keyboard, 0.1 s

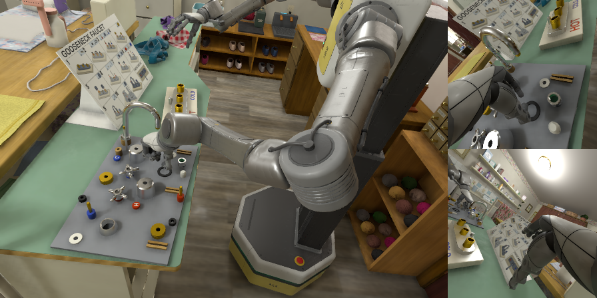R -132 448 1216, -40 79 -47, -52 -62 -59, 104, tips 9 -10 133, 25 112 135, 6 113 135, -11 113 131. L -121 604 600, 0 100 0, 73 -1 -68, 7, tips 17 -34 122, 18 -67 123, 6 -47 80, -11 -43 72. Base. Camera 1479, 8 66 75, 99 -12 0

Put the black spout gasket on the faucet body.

L> f5 x1
